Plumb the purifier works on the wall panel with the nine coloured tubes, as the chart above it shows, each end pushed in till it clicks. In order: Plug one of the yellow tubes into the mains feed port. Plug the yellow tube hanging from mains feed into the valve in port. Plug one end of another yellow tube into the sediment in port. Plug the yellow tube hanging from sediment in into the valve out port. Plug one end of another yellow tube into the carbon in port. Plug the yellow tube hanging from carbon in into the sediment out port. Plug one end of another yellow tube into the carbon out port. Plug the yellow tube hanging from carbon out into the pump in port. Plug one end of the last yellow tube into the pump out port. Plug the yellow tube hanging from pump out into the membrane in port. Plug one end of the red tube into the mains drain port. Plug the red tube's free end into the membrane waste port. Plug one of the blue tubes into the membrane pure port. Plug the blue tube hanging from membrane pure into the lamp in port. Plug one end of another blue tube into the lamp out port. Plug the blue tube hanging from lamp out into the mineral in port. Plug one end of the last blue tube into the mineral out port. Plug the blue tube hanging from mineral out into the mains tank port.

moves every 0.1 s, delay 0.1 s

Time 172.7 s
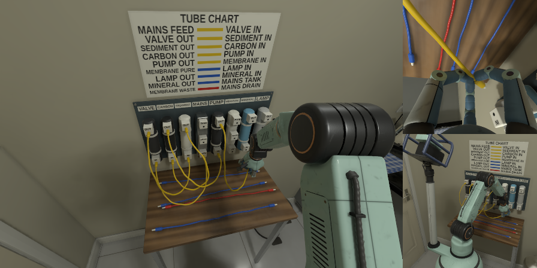C536 R559656383503596527484474595001t500500630i512510631m492505630e553539300 E492536

R474487514502471497500t500524474
R476489511502474498500t500522478i470480466m527484467
R481492508502479499500t500523477i470479465m527483466
R487494507502485499500t500520481i473481471m525485472
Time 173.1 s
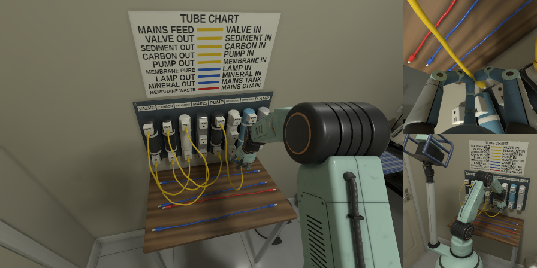C536 R549651388496595530449472581001t500500630i512510631m492505630e551538300 E492536

R492497504501491499500t500517484i476483476m522487477
R496499501500496500500t500515488i479485482m518489483
Rt500512491i482487486m515491487
R501500500
